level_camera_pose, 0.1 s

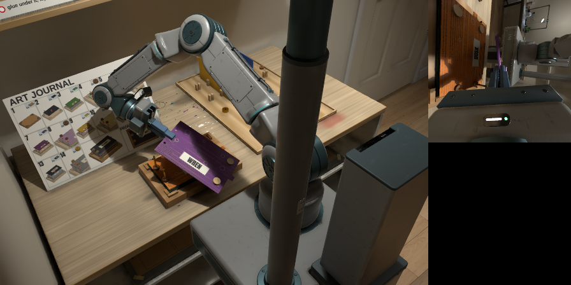R -166 707 839, 81 41 -42, 35 -91 -22, 1. Base. Camera 863, -4 66 75, 100 5 0
R458677460581541458535409478001 B500500500

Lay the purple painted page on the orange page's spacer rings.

R458677460581541459536409479000
